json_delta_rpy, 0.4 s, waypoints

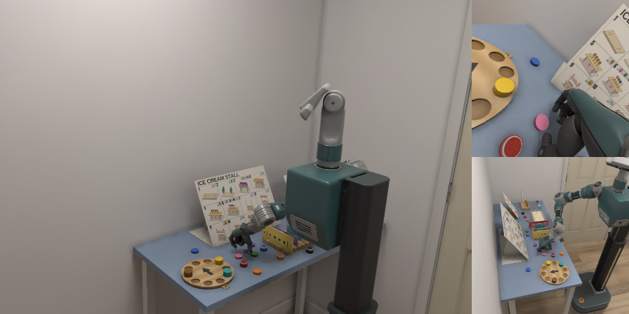R 484 -46 27, 0 0 -100, 99 12 0, 26, tips 16 18 107, 16 75 107, 6 43 75, -10 40 66, -21 39 60. Base. Camera -730 1030 910, 73 -62 -28, -64 -77 4

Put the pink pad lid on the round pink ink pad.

{"arm": {"position": {"x": 1.7, "y": 6.1, "z": -29.0}, "rotation": {"roll": -0.1, "pitch": 0.0, "yaw": 0.0}, "thumb": {"thumb_x": 0.0, "thumb_y": 0.0, "thumb_z": -0.1}, "index": {"index_x": -0.2, "index_y": -0.2, "index_z": -0.4}, "middle": {"middle_x": 0.0, "middle_y": 0.0, "middle_z": 0.3}, "ring": {"ring_x": 0.0, "ring_y": 0.0, "ring_z": 0.1}, "little": {"little_x": -0.2, "little_y": -0.6, "little_z": 0.2}}, "base": {"forward": 0.0, "left": -0.1, "turn_left": 0.0}}
